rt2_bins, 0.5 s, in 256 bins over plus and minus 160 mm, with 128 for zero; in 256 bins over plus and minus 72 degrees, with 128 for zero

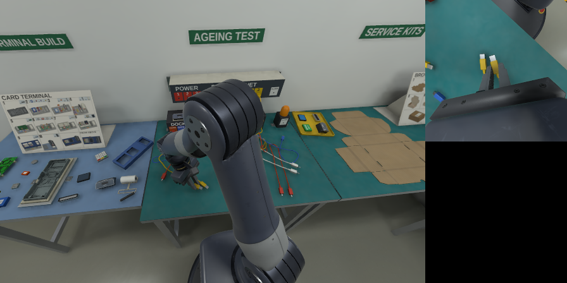R 350 185 43, -19 -29 -94, -84 55 0, 13. Base. Head -6 47. Camera 20 146 654, 68 -7 -73, -10 -99 0

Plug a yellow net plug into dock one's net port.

0 176 132 136 128 129 180 255 128 128 128 128 128
